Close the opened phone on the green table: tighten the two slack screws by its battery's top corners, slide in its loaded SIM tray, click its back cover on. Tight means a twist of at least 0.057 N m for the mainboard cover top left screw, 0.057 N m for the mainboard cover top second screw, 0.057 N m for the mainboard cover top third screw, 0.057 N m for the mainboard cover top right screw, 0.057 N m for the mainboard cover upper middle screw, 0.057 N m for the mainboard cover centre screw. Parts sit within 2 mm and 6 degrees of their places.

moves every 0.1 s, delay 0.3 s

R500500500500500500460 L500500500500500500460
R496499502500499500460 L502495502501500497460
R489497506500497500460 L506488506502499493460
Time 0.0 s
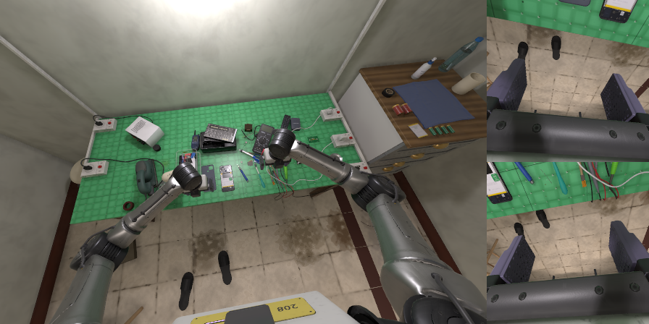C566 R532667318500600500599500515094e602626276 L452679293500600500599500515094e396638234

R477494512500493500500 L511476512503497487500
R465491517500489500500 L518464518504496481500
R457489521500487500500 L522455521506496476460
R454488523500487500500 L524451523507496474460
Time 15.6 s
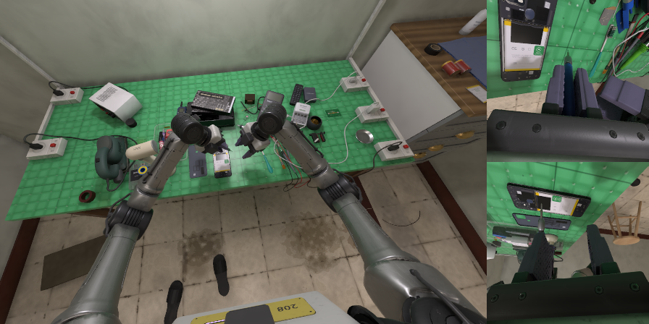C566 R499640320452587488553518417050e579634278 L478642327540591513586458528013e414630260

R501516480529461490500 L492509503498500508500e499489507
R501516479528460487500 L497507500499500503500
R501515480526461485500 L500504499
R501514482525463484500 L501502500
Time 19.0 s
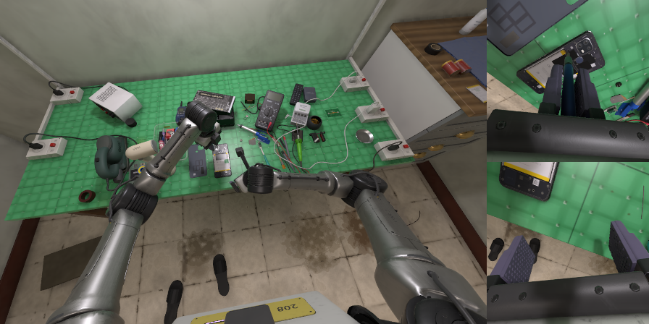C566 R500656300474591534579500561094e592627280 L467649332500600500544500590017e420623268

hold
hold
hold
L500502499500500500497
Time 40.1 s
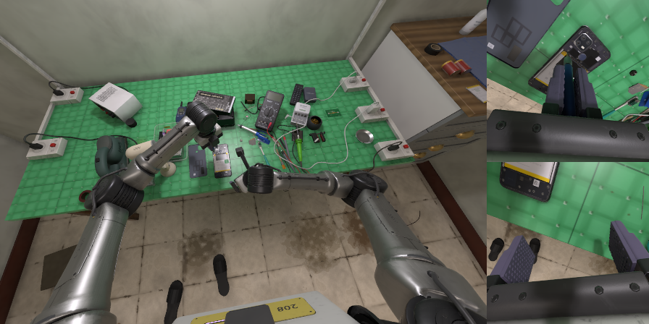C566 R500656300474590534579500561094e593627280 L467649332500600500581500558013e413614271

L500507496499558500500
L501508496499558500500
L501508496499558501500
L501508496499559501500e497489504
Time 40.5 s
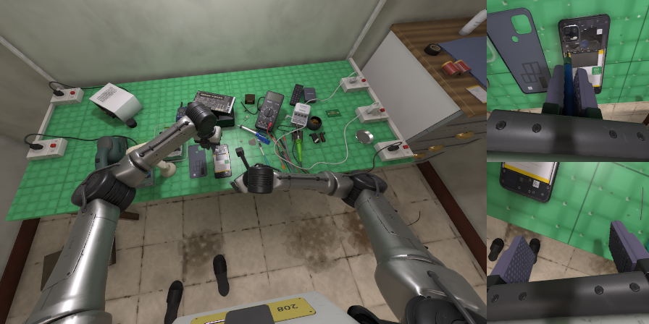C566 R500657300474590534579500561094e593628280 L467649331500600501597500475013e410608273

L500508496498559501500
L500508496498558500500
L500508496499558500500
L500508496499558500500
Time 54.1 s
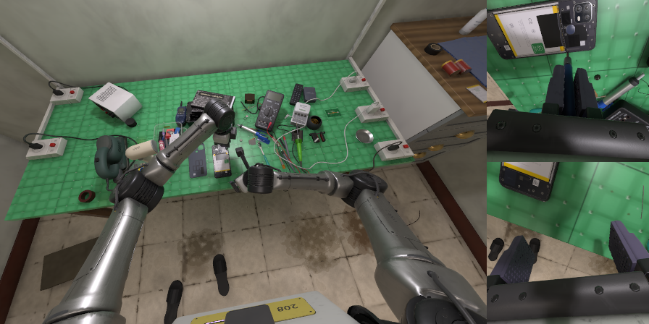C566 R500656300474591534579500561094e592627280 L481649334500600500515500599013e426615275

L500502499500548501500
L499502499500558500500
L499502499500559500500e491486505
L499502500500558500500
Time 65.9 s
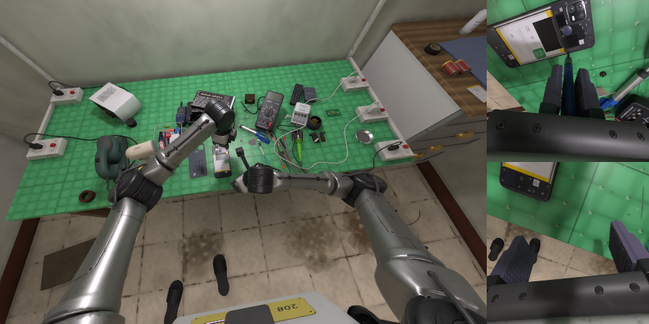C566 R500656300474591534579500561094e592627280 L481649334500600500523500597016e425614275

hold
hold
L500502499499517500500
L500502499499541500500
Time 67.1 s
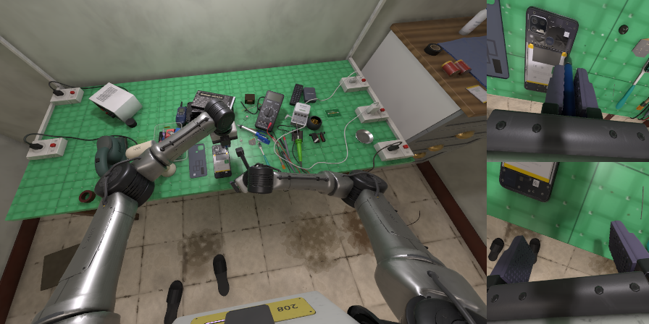C566 R500656300474590534579500561094e592627280 L481649334500600500599500514013e422608278

L500502499500559501500
L500502499499559500500
L499502499499558500500
L500502499500558500500e498490503
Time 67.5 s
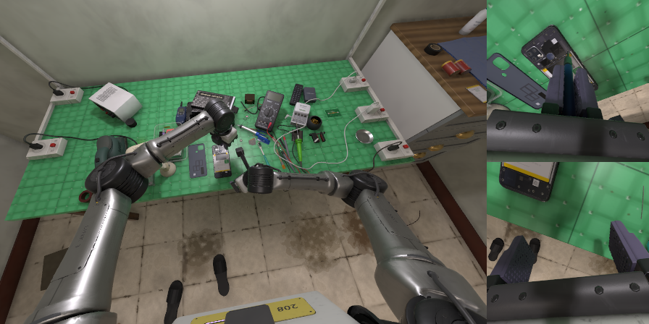C566 R500656300474591534579500561094e592627280 L481649334500600501574500432013e420603279

L500502499500559501500
L500502499500559501500
L500502499500558500500
L499502499500558500500
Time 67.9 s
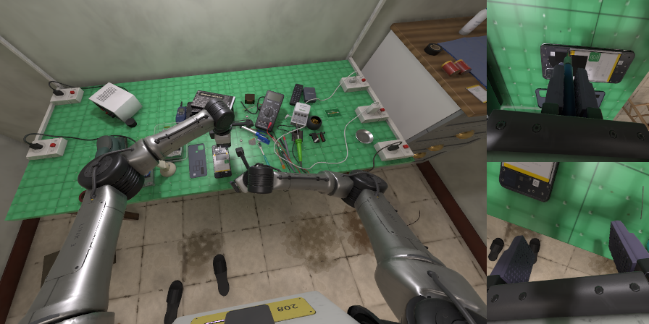C566 R500656300474591534579500561094e592627280 L481649334500600500495500400013e419599280

L499502499500558500500e499491503
L500502499500558500500
L500502499500559500500
L500502499500558500500
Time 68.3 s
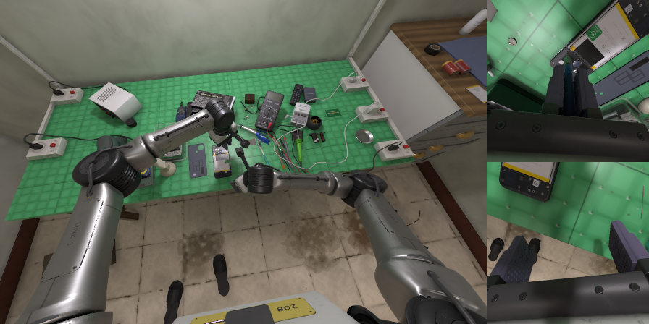C566 R500656300474591534579500561094e592627280 L481649334500600500419500441013e419596281

L500502499500541500500
L500502499500517501500
hold
L500502499499500500500
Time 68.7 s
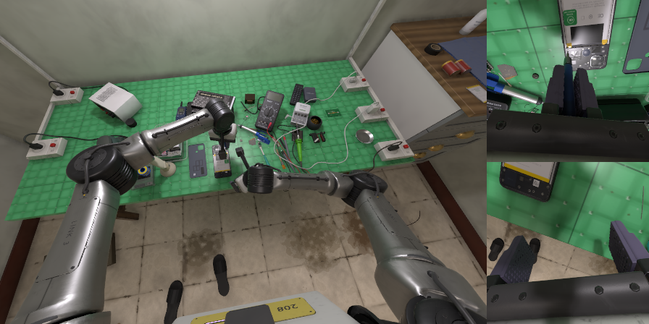C566 R500656300474590534579500561094e592627280 L481649334500600500402500521013e418592282

hold
hold
hold
hold
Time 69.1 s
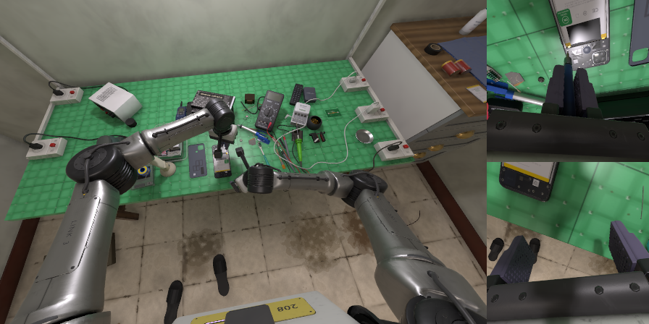C566 R500656300474591534579500561094e592627280 L481649334500600500404500529013e419592282

hold
hold
hold
hold
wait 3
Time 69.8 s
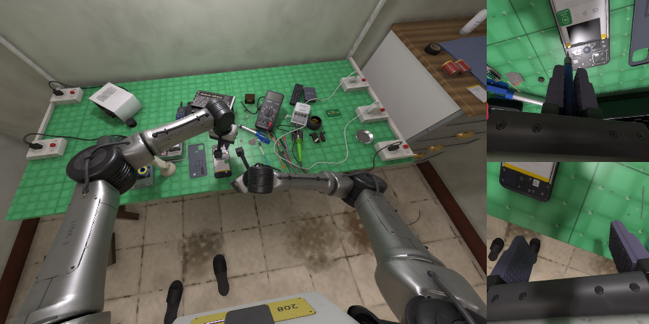C566 R500656300474591534579500561094e592627280 L481649334500600500404500529013e419592282

hold
hold
hold
hold
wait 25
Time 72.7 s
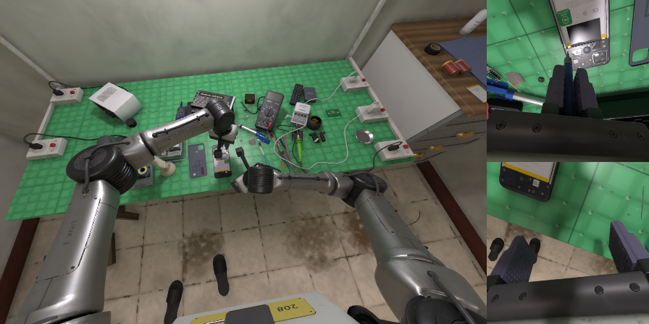C566 R500656300474591534579500561094e592627280 L481649334500600500404500529013e419592282

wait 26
L500502499500500500504
hold
L499502499500488500500
L499502499500465500500e499502499
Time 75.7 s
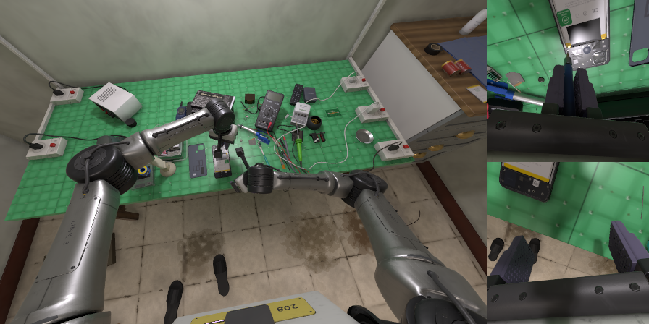C566 R500656300474591534579500561094e592627280 L481649334500600500404500529013e419592282

L500502499500448500500
L500502500500442500500
L500502500500441500500
L500502499500440500500e501505499
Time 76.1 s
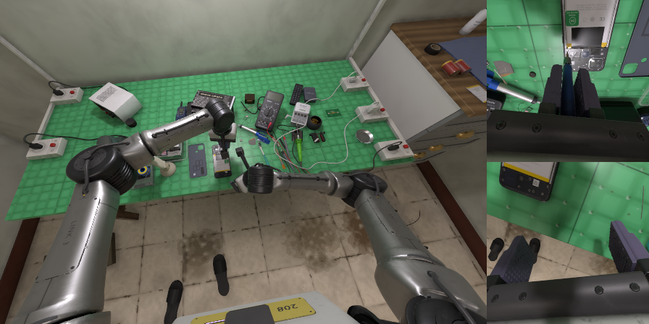C566 R500656300474591534579500561094e592627280 L481649334500600500400500496017e418592282

L500502499499440500500
L500502499500441500500
L500502499500441500500
L500502499500441500500
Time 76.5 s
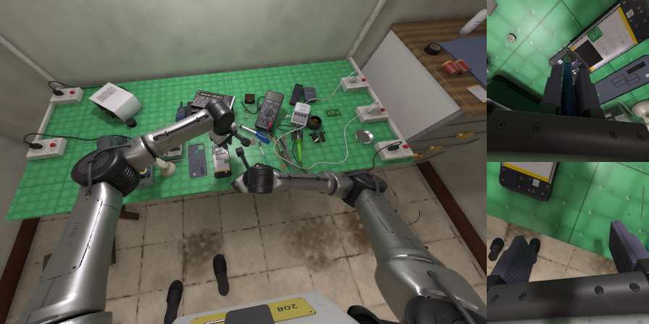C566 R500656300474591534579500561094e592627280 L481649334500600500440500420017e419595282

L500502500500440500500
L500502500500440500500e502509497
L500502500500441500500
L500502499500441500500
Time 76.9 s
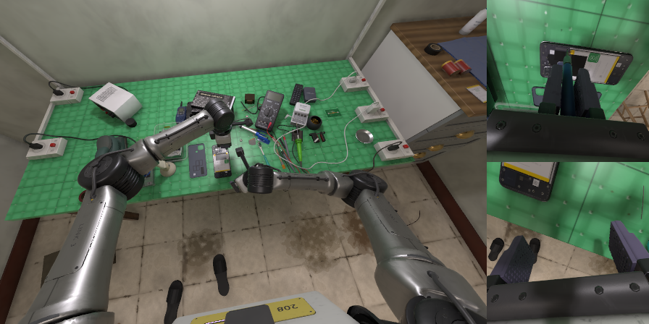C566 R500656300474591534579500561094e592627280 L481649334500600500523500403017e419599280

L501502499500441500500
L501502499500441500500e503510497
L500502499500440500500
L500502500500440500500
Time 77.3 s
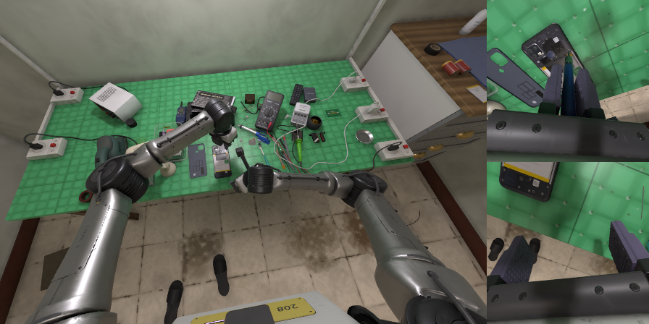C566 R500656300474591534579500561094e592627280 L481649334500600500590500456017e420603279

L500502499500441500500
L500502499500441500500e505512495
L500502499500441500500
L500502500500441500500
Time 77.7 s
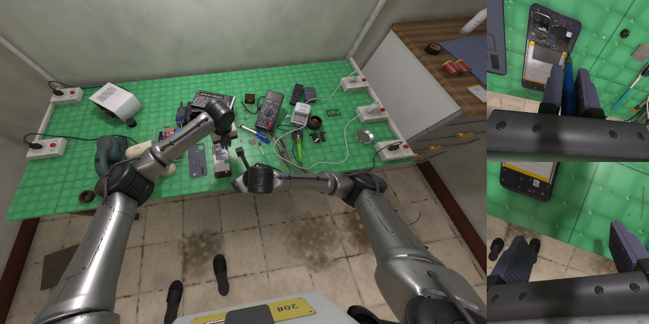C566 R500656300474591534579500561094e592627280 L481649334500600500591500542017e422608278

L501502500500452500494
L500502499500474500500
hold
L500502499500499500496
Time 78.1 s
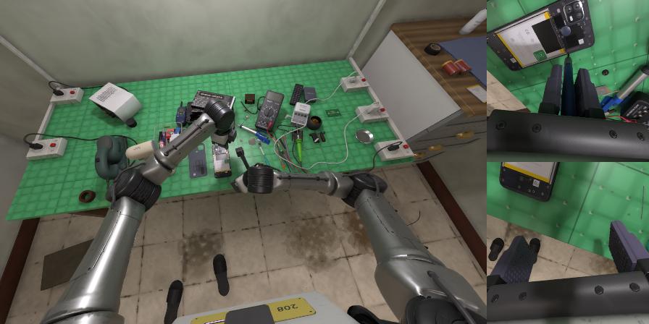C566 R500656300474591534579500561094e592627280 L481649334500600500528500596017e425613276

hold
L500502500500499500496
L500502500500510500504e497495502
L500502500500533500500
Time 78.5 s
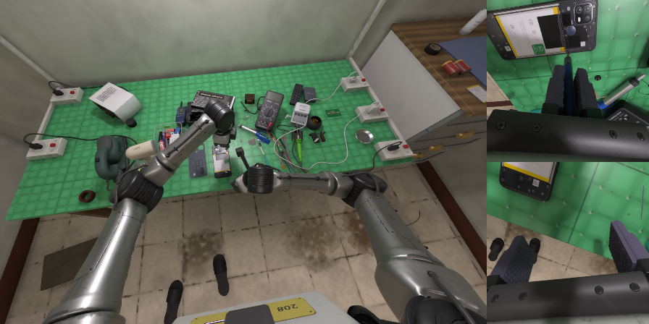C566 R500656300474591534579500561094e592627280 L481649334500600500516500599013e426615275

L500502500500551500500
L500503499500557500500
L500503499500559500500
L500504498500559500500e493488504
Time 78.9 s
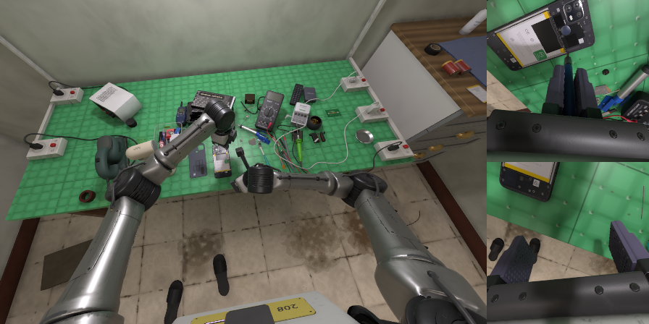C566 R500656300474590534579500561094e593627280 L481649334500600500547500588013e425613276

L500505498500558500500e493488504
L500506497499558500500e495490503
L500507497499558500500e496492502
L500508496499558500500e496492502
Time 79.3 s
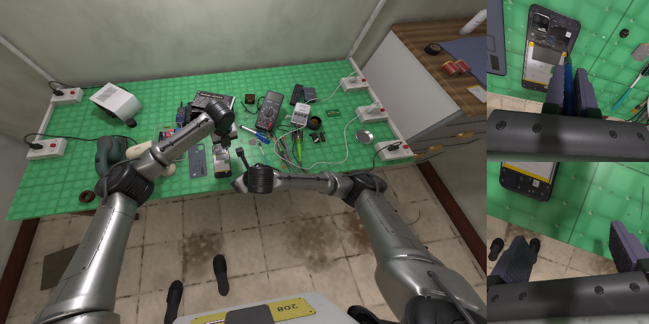C566 R500656300474590534579500561094e593627280 L481649334500600501598500520013e422608277

L499508496499558501500
L499508496499559501500
L499508496499559501500
L499508496499558501500
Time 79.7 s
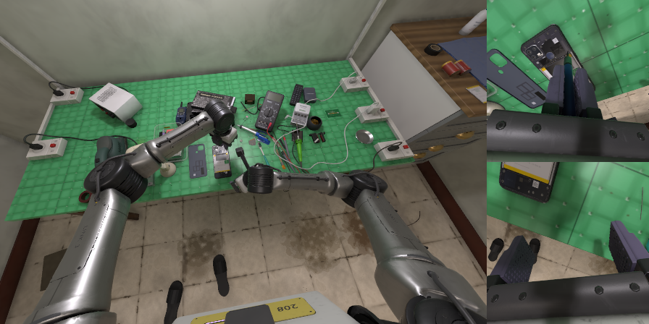C566 R500656300474590534579500561094e593627280 L481649334501600501578500437013e420603279

L499508496499558501500
L499508496499558501500e499493502
L499508497499559501500e500491503
L499508497499559501500
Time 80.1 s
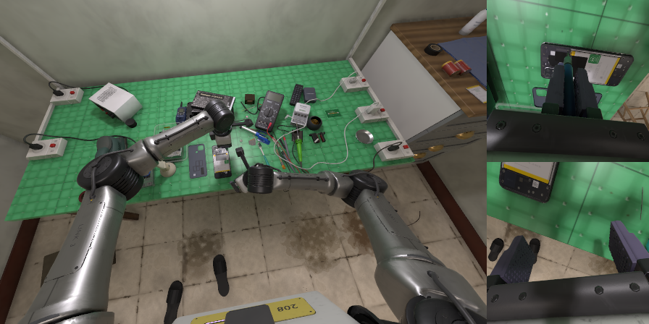C566 R500656300474590534579500561094e592627280 L481649334501600501501501400013e419599280

L499508497499558501500
L499508497499558501500
L499508497499559500500
L499508497500559500500
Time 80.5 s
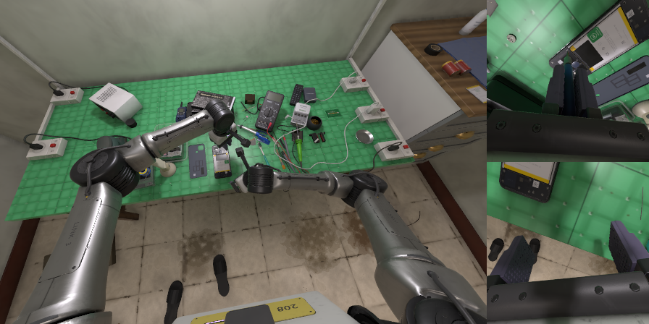C566 R500656300474590534579500561094e592627280 L481649333500600501424501435013e418595281

L499508497500548500500e499496501
L500508497499524501500
L500508497499507501500
hold
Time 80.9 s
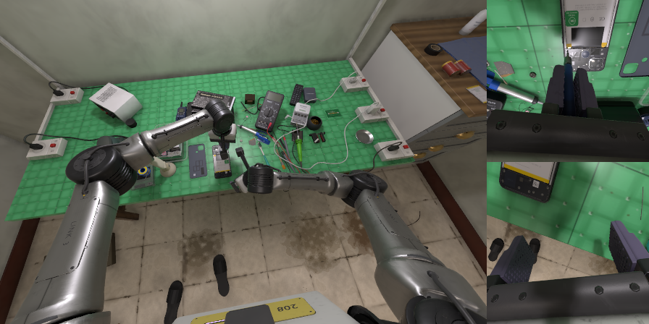C566 R500656300474590534579500561094e593627280 L481649333500600501401500516013e418593282

hold
hold
hold
hold
hold
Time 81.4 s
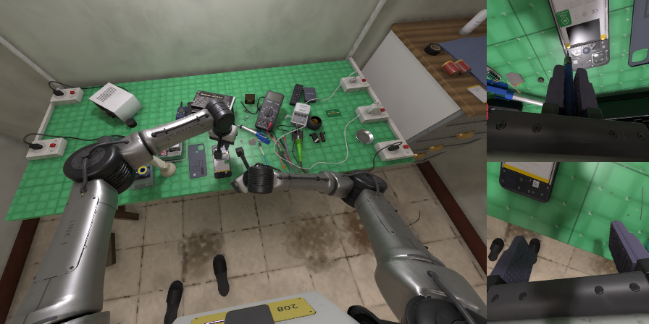C566 R500656300474590534579500561094e592627280 L481649333500600500404500529013e418591282

hold
hold
hold
hold
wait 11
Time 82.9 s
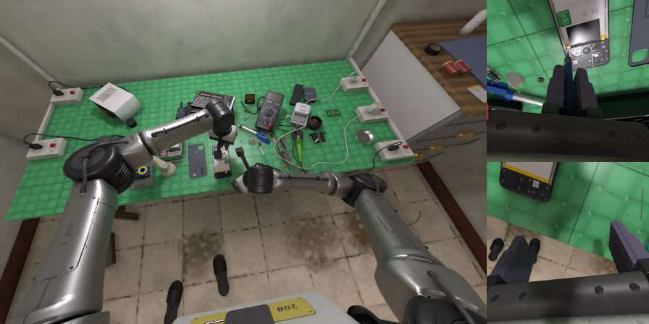C566 R500656300474590534579500561094e592627280 L481649333500600500404500529013e418591282

hold
hold
hold
hold
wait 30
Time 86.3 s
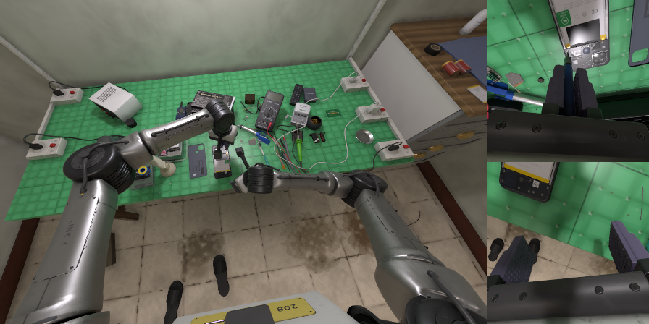C566 R500656300474590534579500561094e592627280 L481649333500600500404500529013e418591282

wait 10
L499508497500499500510
L499508497500499500504
L500507498499494500500
L500505499499473500500
L500502499499452500500
L500502499499443500500
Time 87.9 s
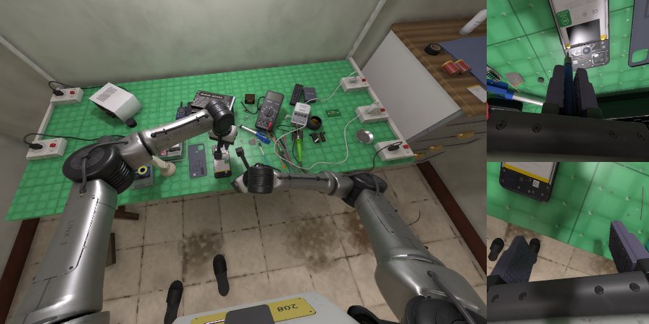C566 R500656300474590534579500561094e592627280 L481649333500600501404500528017e418591282

L500503500500441500500e501506498
L500503500500440500500
L500503499500440500500
L500503499500441500500
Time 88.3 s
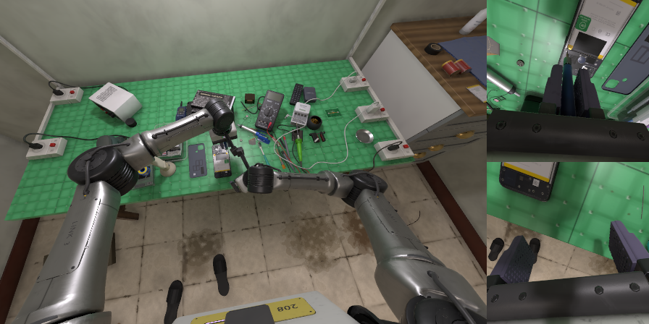C566 R500656300474591534579500561094e592627280 L481649334500600500408500460017e418593282

L500503499500441500500e501508498
L500503499499441500500
L500502499499441500500
L500503499500440500500
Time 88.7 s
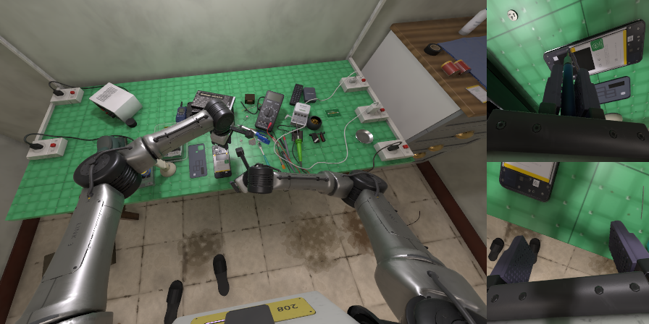C566 R500657300474591534579500561094e592627280 L481649334500600500473500404017e419597281

L500503499500440500500e501509497
L500503499500441500500
L500503499500441500500
L500502499499441500500
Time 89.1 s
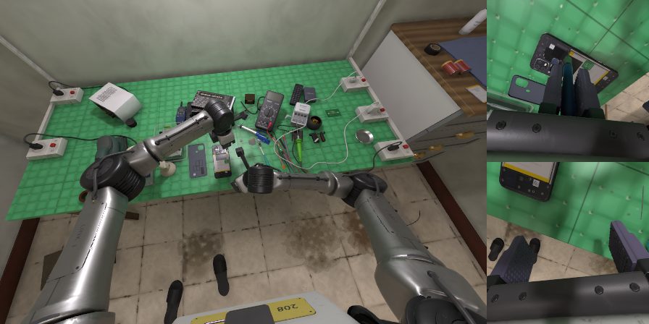C566 R500656300474591534579500561094e592627280 L481649334500600500557500418017e419600280

L501503499499441500500
L501503499500440500500e504510497
L500503499500440500500
L499502499500441500500
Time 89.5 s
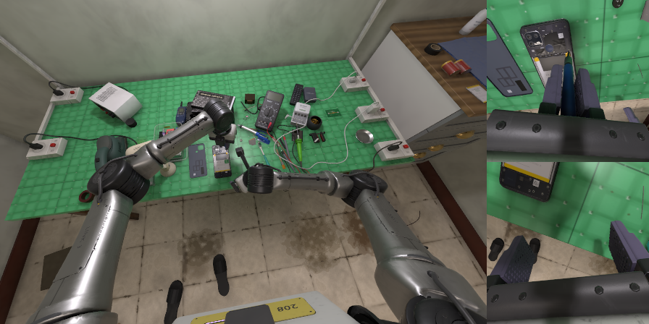C566 R500656300474591534579500561094e592627280 L481649334500600500600500492017e420604279

L500502499500441500500
L501503499500441500500
L501503500500446500494e507511496
L500502500500467500500
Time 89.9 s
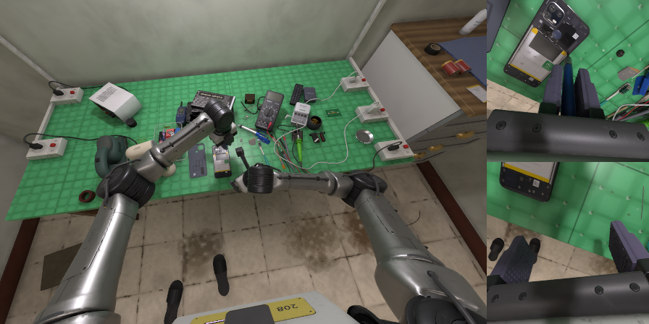C566 R500656300474591534579500561094e592627280 L481649334500600500570500572017e422609277

hold
hold
hold
L500503499500499500496
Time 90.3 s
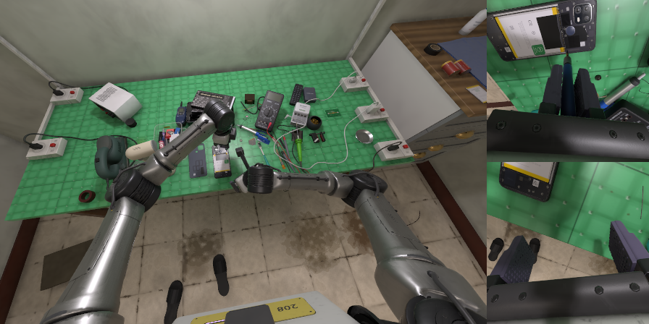C566 R500656300474591534579500561094e592627280 L481649334500600500516500599017e424613275

hold
L500502499500499500496
L500503499500499500504
hold
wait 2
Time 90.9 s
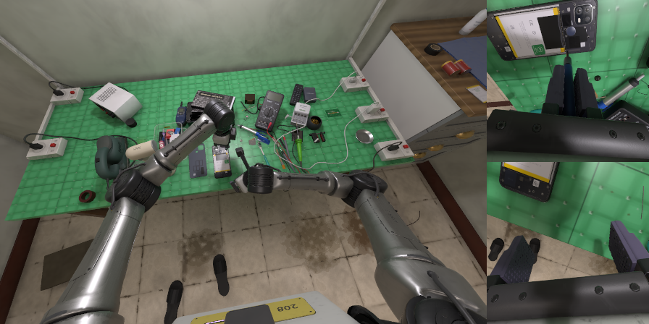C566 R500656300474591534579500561094e592627280 L481649334500600501515499599013e424614275

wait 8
L500503499499500500500
hold
hold
hold
hold
hold
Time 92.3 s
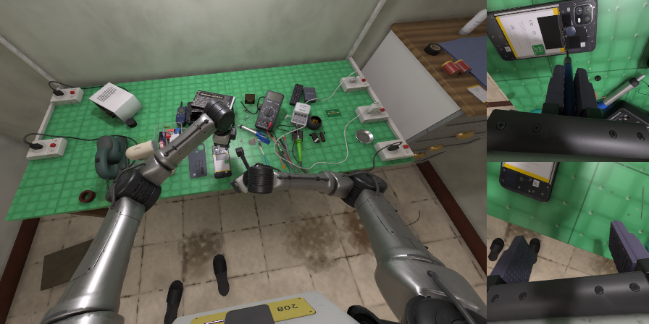C566 R500656300474590534579500561094e592627280 L481649334500600500516500599013e425614275

hold
hold
hold
hold
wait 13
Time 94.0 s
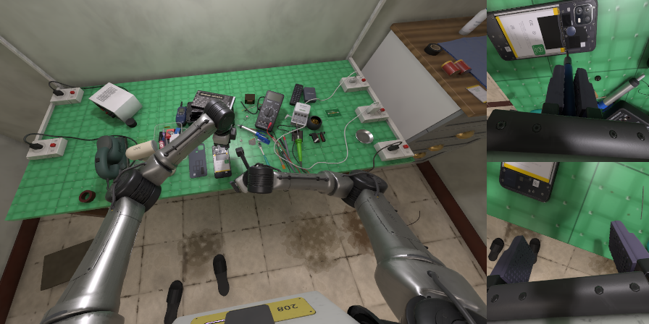C566 R500656300474591534579500561094e592627280 L481649334500600500516500599013e425614275

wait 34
L500501500
L500499500501500500500
L500498500
L500497500
L500497502500499500500
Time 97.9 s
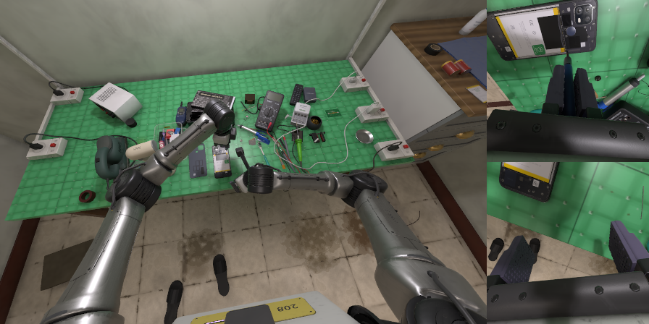C566 R500656300474591534579500561094e592627280 L481649334500600500516500599013e425613275

L501499503499499500500
hold
L501502500
hold
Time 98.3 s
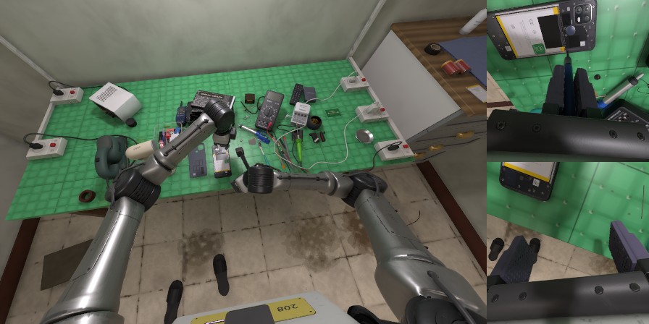C566 R500656300474591534579500561094e592627280 L481648334500600501515499599013e424613276

L500503499
hold
L499502499
hold
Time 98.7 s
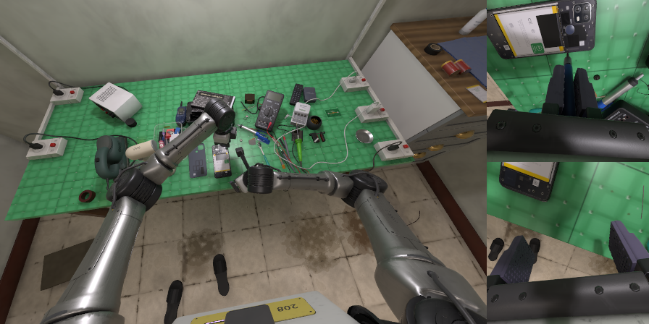C566 R500656300474591534579500561094e592627280 L481649334500600500515500599013e425613276

hold
L500502499500524500500
L500502499500549500500
L500503499500558500500
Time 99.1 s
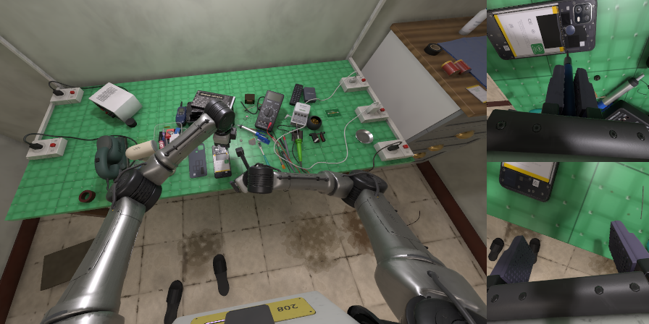C566 R500656300474591534579500561094e592627280 L481649334500600500515500599013e425614275

L500503499500558500500e493487505
L500504498500559501500
L499505498500559501500
L499506497499558501500
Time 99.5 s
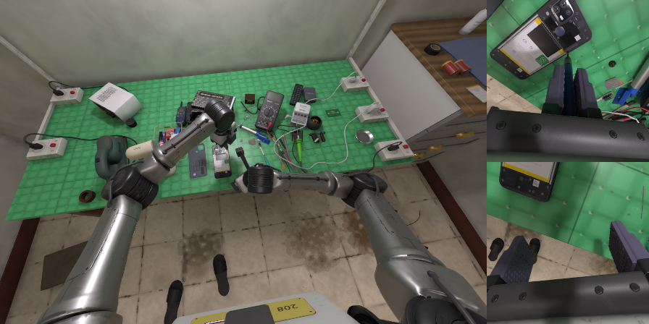C566 R500656300474590534579500561094e592627280 L481649334501600501566499575013e423611277

L499507497499558500500
L499508497499559500500e496490503
L499508497500559501500
L499508496500558501500
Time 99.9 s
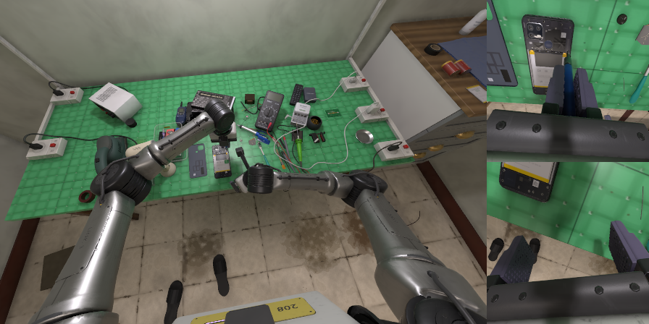C566 R500656300474590534579500561094e592627280 L481649334500600501600500496013e421605278

L500508496499558501500
L500508497499559501500
L499508497499559501500
L499508497500558500500e498492502
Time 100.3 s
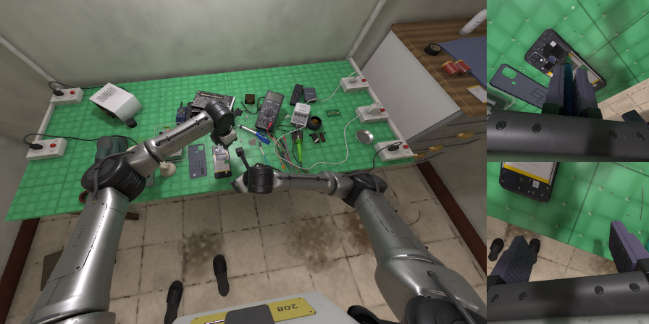C566 R500656300474590534579500561094e592627280 L481649334501600501561500421013e419601280

L499508497500558500500
L499508497499559501500
L500508497499559501500
L500508497500559501500
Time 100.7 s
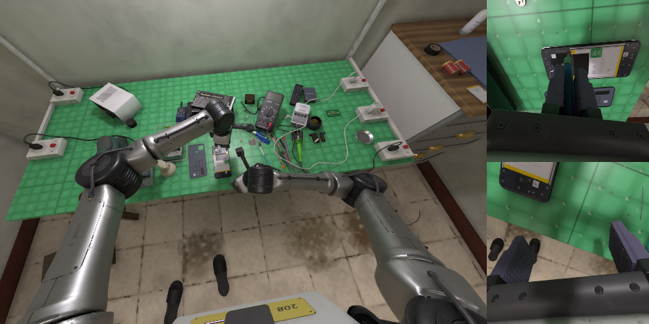C566 R500656300474590534579500561094e592627280 L481649334500600500477500403013e419597281

L499508497500558500500
L499508497499558500500e500495502
L500508497499555500500e500494502
L500508497500535500500
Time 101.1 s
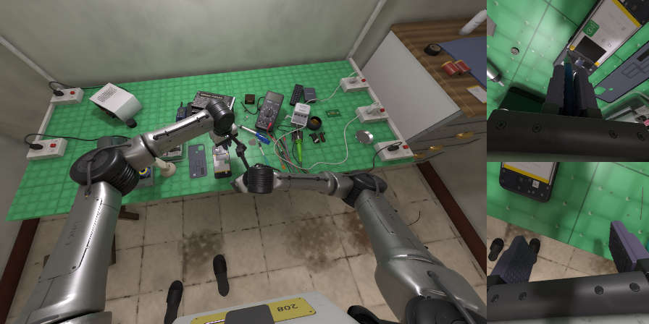C566 R500657300474590534579500561094e593628280 L481649334500600500410500456013e419594282

hold
hold
hold
hold
